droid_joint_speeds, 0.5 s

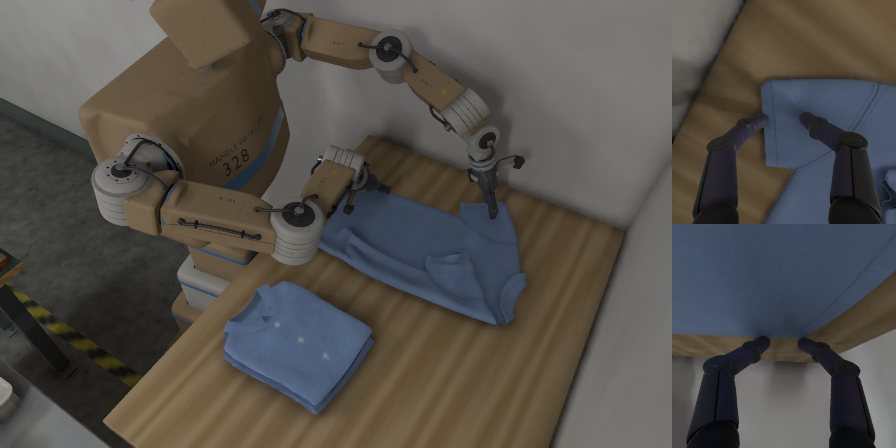R joints 81 -9 -94 87 -45 -17 1, 313 192 821, 6 65 -76, -100 9 0, 31, tips 0 -24 146, 0 24 146. L joints 100 0 -129 38 -63 19 -109, 600 233 821, 26 12 -96, 43 -90 0, 35, tips 0 26 146, 0 -26 147. Torso joints 416. Base. Camera 622 -723 1744, -28 61 -74, 92 39 -2

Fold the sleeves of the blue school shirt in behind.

[-0.02, 0.00, -0.02, -0.03, 0.03, 0.00, -0.04, 0.77, 0.000, 0.005, 0.000, 0.000, -0.006, 0.000, -0.03, -0.03, -0.02, -0.05, 0.02, 0.01, 0.00, 0.74, 0.000, -0.005, 0.000, 0.000, 0.005, 0.000, 0.000, 0.000, 0.000, 0.000]
